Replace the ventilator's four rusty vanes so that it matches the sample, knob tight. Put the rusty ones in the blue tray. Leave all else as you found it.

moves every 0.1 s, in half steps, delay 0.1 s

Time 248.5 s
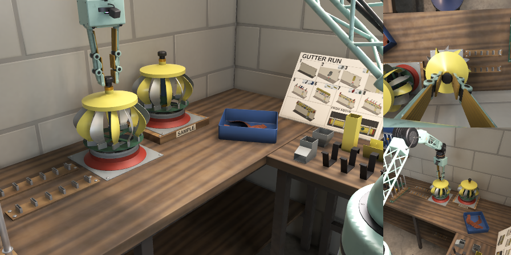C522 R426574542500600500416500446033e502442465

R500500500500586500500
R500500500500586500500
R500500500500584500500
R500500500500584500500
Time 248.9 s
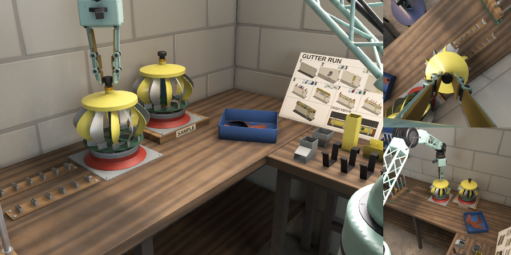C522 R426574542500600500400500506033e502442465

R500500500500586500500
R500500500500586500500
R498500501500586500500
R498500501500584500500
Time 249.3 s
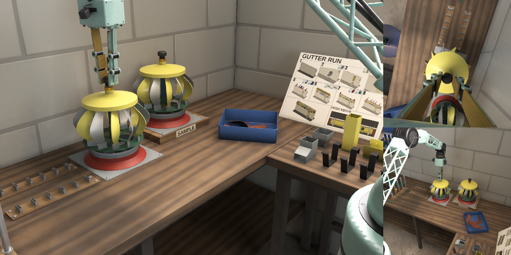C522 R426574542500600500422500563033e502442465

R500500500500586500500
R500500500500586500500
R500500500500584500500
R498500501500584500500
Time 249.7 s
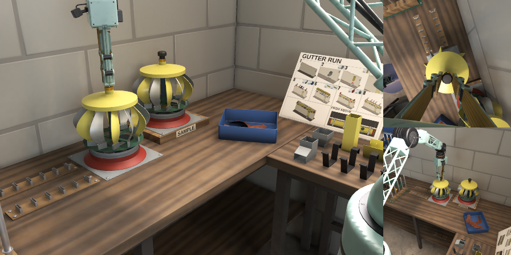C522 R426574542500600500474500597033e502442465

R498500501500586500500
R498500501500586500500
R498500501500580500500
R498500501500554500500
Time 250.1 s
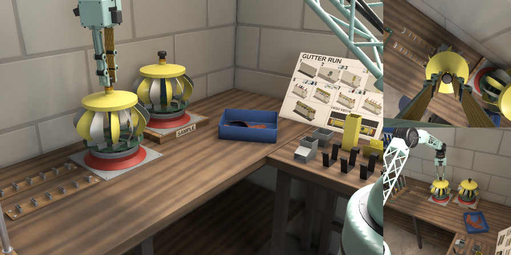C522 R426574542500600500535500594033e502442466

hold
hold
hold
R498500501500500500510
R498500501500500500509
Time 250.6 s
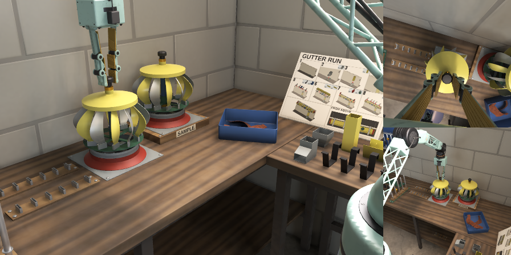C522 R426574542500600500557500582033e502442466

R498500501500498500500
hold
hold
hold
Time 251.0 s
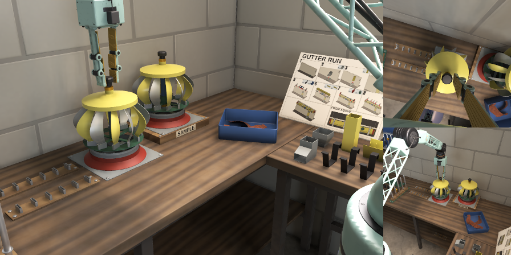C522 R426574543500600500557500583043e502442466

R500500500500484500500
R500500500500452500500
R500500500500426500500
R502500499500416500500
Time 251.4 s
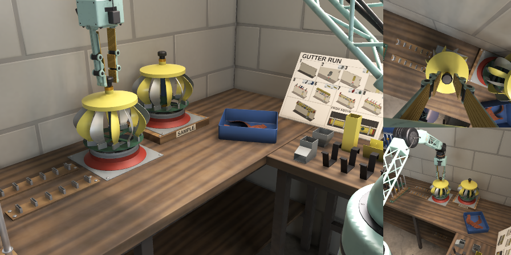C522 R426574543500600500549500587042e502442466

R502500499500414500500
R500500500500414500500
R498500501500414500500
R500500500500414500500
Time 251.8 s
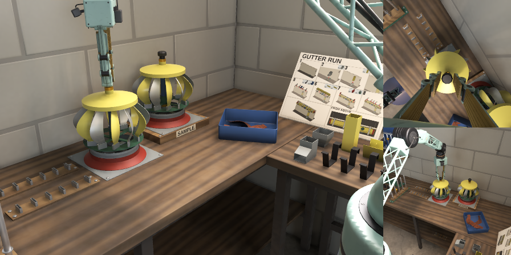C522 R426574542500600500483500599042e502442465

R500500500500414500500
R500500500500416500500
R500500500500416500500
R500500500500414500500
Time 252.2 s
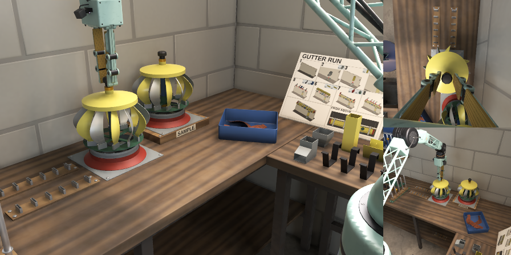C522 R426574542500600500429500570042e502442465

R500500500500414500500
R500502500500416500500
R500500500500416500500
R500500500500414500500
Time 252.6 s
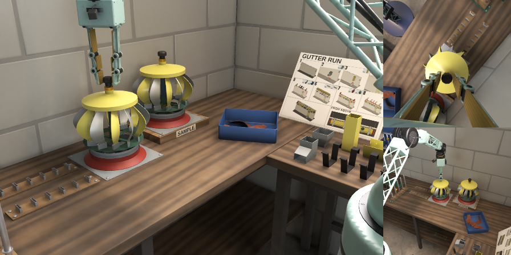C522 R426574542500600500401500515042e502442465

R500500500500414500500
R500500500500416500500
R500500500500416500500
R500500500500416500500
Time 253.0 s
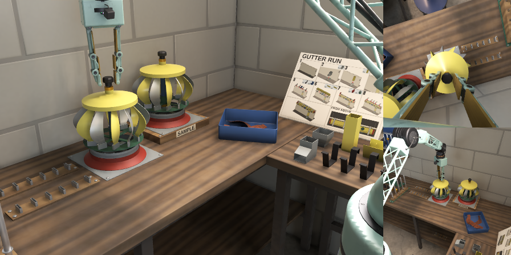C522 R426574542500600500411500455042e502442465

R500500500500414500500
R500500500500414500500
R500500500500414500500
R500500500500416500500
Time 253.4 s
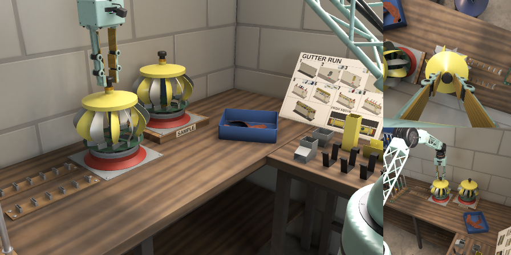C522 R426574542499600500454500411042e502442466

R500500500500416500500
R500500500502416499500
R500500500502414499500
R500500500500414500500
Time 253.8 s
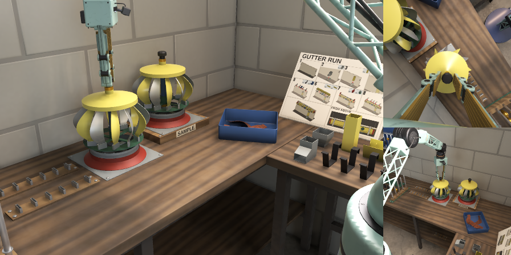C522 R426574542500600500514500401042e502442466

R500500500500416500500
R500500500500416500500
R500500500500416500500
R500500500500418500500
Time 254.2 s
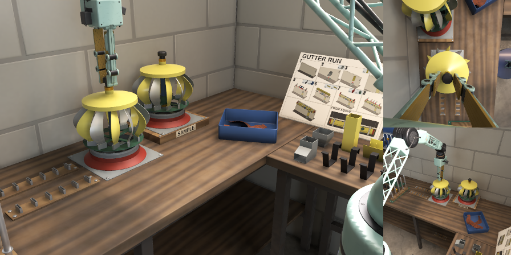C522 R426574542500600500569500428042e502442465

R500500500500446500500
R500498500500478500500
hold
R500502500500502500480
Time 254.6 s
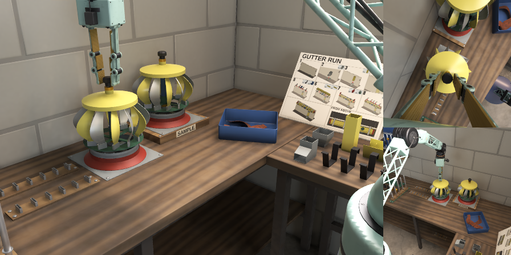C522 R426574542500600500592500461042e502442465

hold
hold
hold
R500500500500504500500
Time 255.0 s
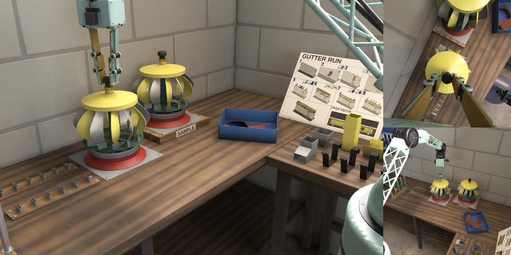C522 R426574542500600500592500460034e502442466

R500500500500530500500
R500500500500564500500
R498500501500582500500
R498500501500584500500
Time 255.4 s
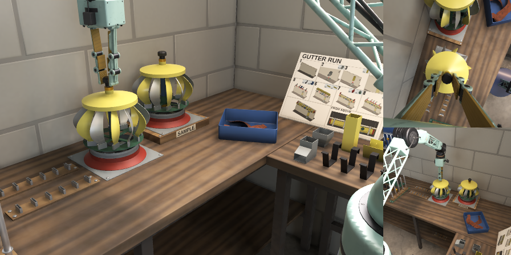C522 R426574542500600500585500447033e502442465

R498500501500586500500
R500500500500586500500
R500500500500584500500
R498500501500584500500
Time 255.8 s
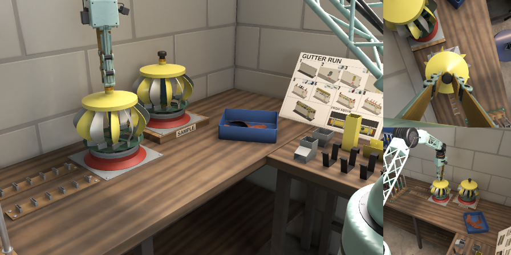C522 R426574542500600500531500405033e502442466

R498500501500586500500
R498500501500586500500
R498500501500586500500
R498500501500586500500
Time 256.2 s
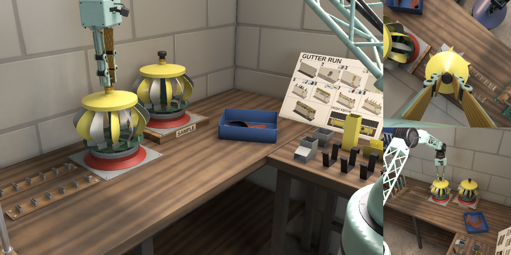C522 R426574542500600500470500405033e502442466

R498500501500584500500
R498500501500584500500
R498500501500586500500
R498500501500586500500
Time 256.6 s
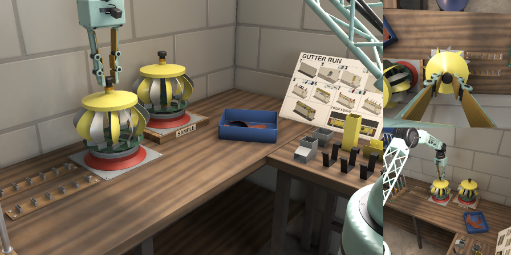C522 R426574542500600500420500440033e502442466

R498500501500586500500
R498500501500586500500
R498500501500584500500
R498500501500584500500
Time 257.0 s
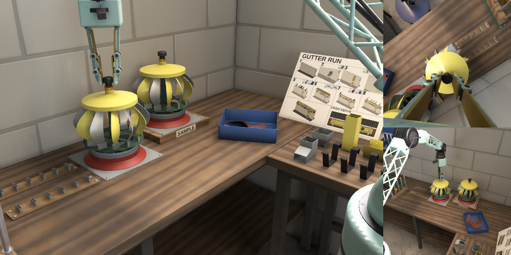C522 R426574542500600500400500499033e502442466

R500500500500586500500
R500500500500586500500
R498500501500586500500
R498500501500584500500
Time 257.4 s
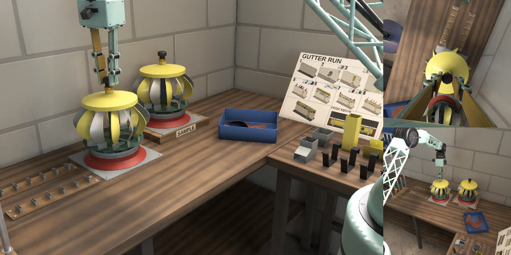C522 R426574542500600500418500557033e502442466

R498500501500584500500
R500500500500584500500
R500500500500586500500
R500500500500586500500
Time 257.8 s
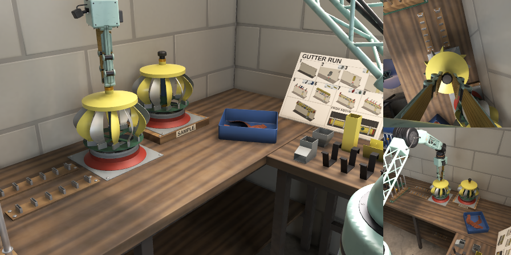C522 R426574542500600500466500594033e502442466

R498500501500586500500
R498500501500586500500
R500500500500584500500
R500500500500568500500
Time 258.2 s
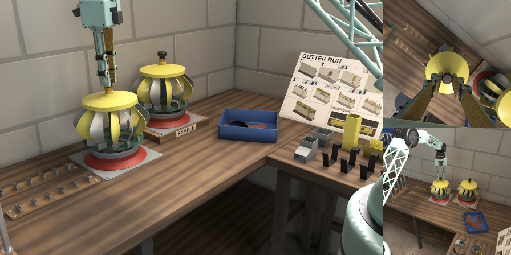C522 R426574542500600500528500596033e502442466

R500500500500538500500
hold
hold
R500500500500498500510
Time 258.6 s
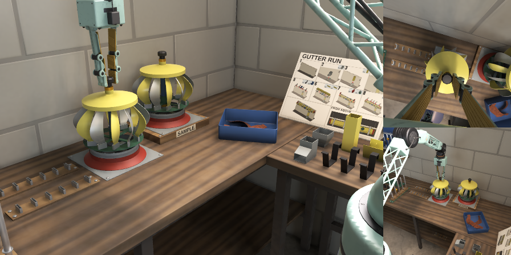C522 R426574542500600500557500582033e502442466

R500500500500498500509
R500500500500500500500
hold
R500500500500496500500
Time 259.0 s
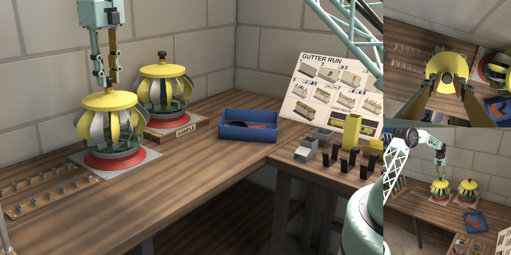C522 R426574542500600500556500583043e502442466

R500500500500468500500
R500500500500436500500
R500500500500418500500
R500500500500414500500
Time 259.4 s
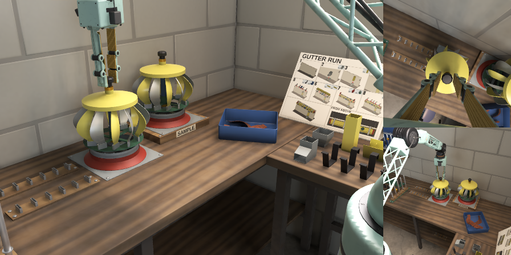C522 R426574542500600500537500593042e502442466

R500500500500416500500
R500500500500416500500
R500500500500414500500
R500500500500414500500
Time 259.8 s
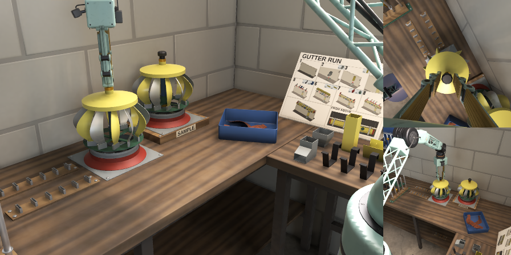C522 R426574542500600500475500597042e502442465

R500500500500416500500
R500500500500416500500
R500500500500414500500
R500500500500414500500
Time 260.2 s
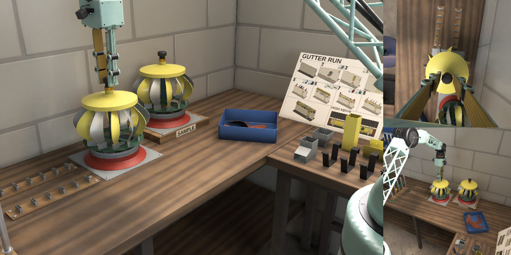C522 R426574542500600500423500564042e502442465

R500500500500416500500
R500500500500416500500
R500500500500416500500
R500500500500414500500
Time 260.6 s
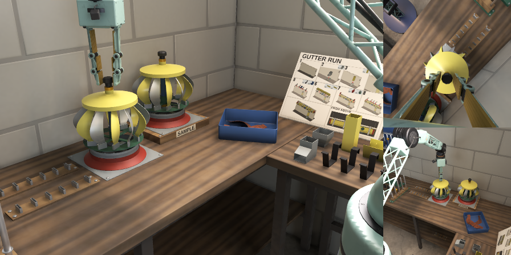C522 R426574542500600500400500508042e502442466

R500500500500414500500
R500500500500416500500
R500500500500416500500
R500500500500414500500
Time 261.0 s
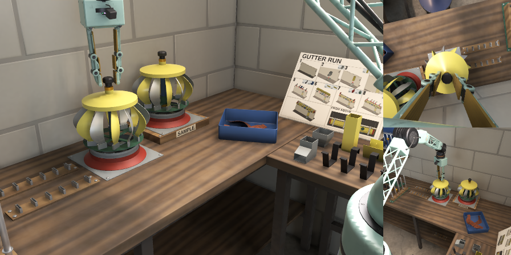C522 R426574542500600500415500448042e502442466

R500500500500414500500
R500500500500416500500
R500500500500416500500
R500500500500414500500
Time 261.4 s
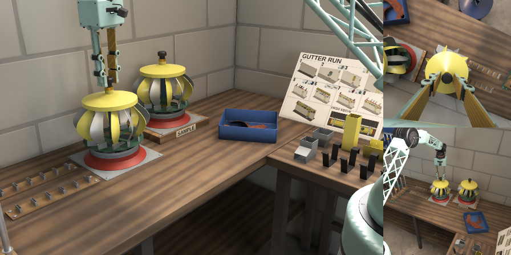C522 R426574542500600500461500408042e502442466

R500500500500414500500
R500500500500416500500
R500500500500416500500
R500500500501416502500
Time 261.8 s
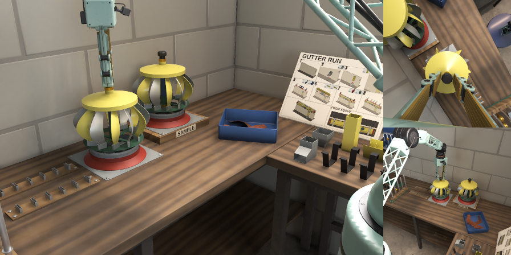C522 R426574542500600499522499402042e502442466

R500500500501414502500
R500500500500414500500
R498500501500416500500
R500500500500432500500
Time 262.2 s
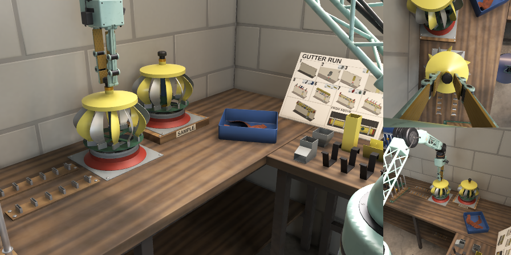C522 R426574542500600500575500434042e502442466

R502498499500464500500
R500500500
R498502501500500500500
R500500500500500500480
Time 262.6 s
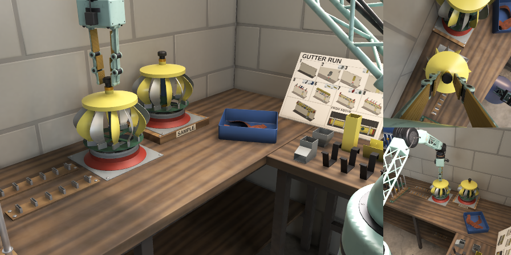C522 R426574542500600500592500461043e502442466

hold
hold
hold
hold
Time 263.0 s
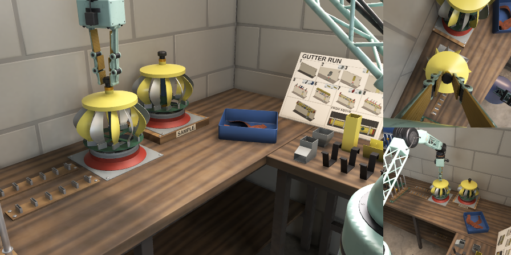C522 R426574542500600500592500461034e502442466

hold
R498500501500516500500
R498500501500548500500
R498500501500576500500
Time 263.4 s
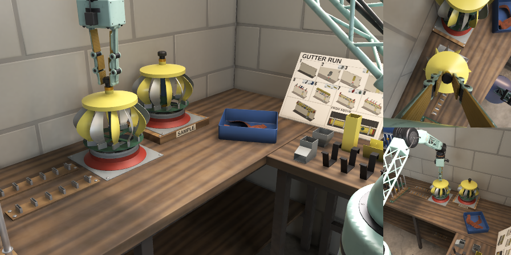C522 R426574542500600500590500457033e502442466

R500500500500586500500
R500500500500586500500
R500500500500586500500
R500500500500586500500
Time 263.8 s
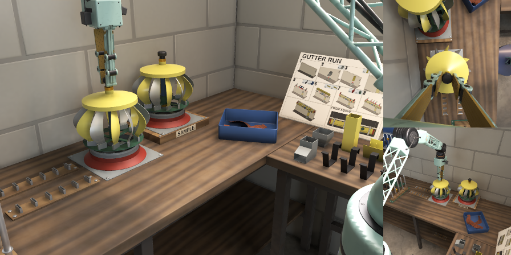C522 R426574542500600500559500419033e502442466

R500500500500586500500
R500500500500586500500
R500500500500584500500
R500500500500584500500
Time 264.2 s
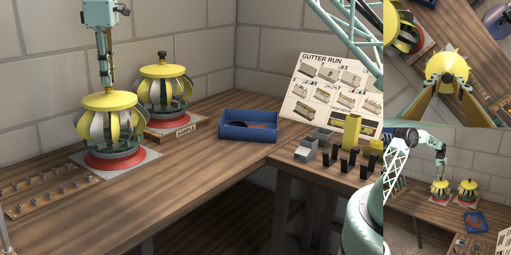C522 R426574542500600500492500400033e502442466

R500500500500586500500
R500500500500586500500
R500500500500586500500
R500500500500584500500
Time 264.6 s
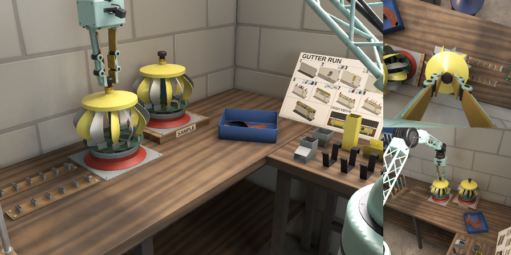C522 R426574542500600500436500423033e502442465

R500500500500584500500
R500500500500586500500
R500500500500586500500
R500500500500586500500
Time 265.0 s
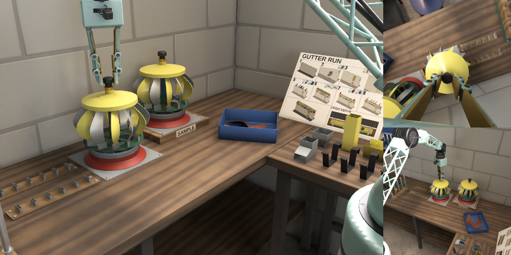C522 R426574542500600500403500475033e502442465

R500500500500584500500
R500500500500584500500
R500500500500584500500
R500500500500586500500
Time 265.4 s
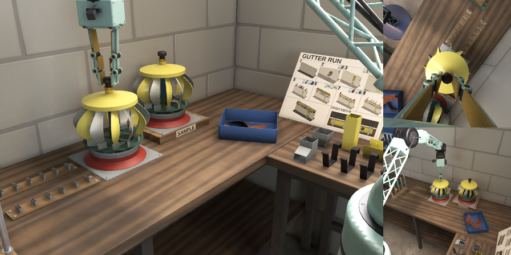C522 R426574542500600500407500536033e502442465

R500500500500586500500
R498500501500586500500
R498500501500584500500
R498500501500586500500
